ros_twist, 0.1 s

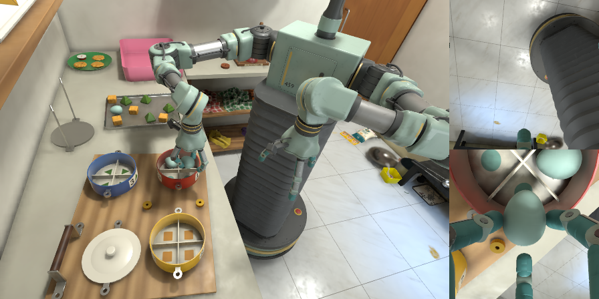R 492 -184 113, 0 0 -100, -83 56 0, 50, tips 0 -31 146, 27 16 148, -32 19 147. L 438 114 238, 0 0 -100, 0 -100 0, 142, tips 0 82 147, 71 -41 147, -71 -41 147. Base. Camera 940 176 732, -64 -34 -69, -55 83 10

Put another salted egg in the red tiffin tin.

right_twist: {linear: {x: 0.000, y: 0.001, z: -0.105}, angular: {x: 0.00, y: 0.00, z: 0.00}}
right_gripper: {position: 0.047}
right_thumb: {thumb_x: 0.000, thumb_y: 0.000, thumb_z: 0.000}
right_index: {index_x: 0.000, index_y: 0.000, index_z: 0.000}
right_middle: {middle_x: 0.000, middle_y: 0.000, middle_z: 0.000}
left_twist: {linear: {x: 0.000, y: 0.000, z: 0.000}, angular: {x: 0.00, y: 0.00, z: 0.00}}
left_gripper: {position: 0.142}
left_thumb: {thumb_x: 0.000, thumb_y: 0.000, thumb_z: 0.000}
left_index: {index_x: 0.000, index_y: 0.000, index_z: 0.000}
left_middle: {middle_x: 0.000, middle_y: 0.000, middle_z: 0.000}
cmd_vel: {linear: {x: 0.000, y: 0.000}, angular: {z: 0.00}}
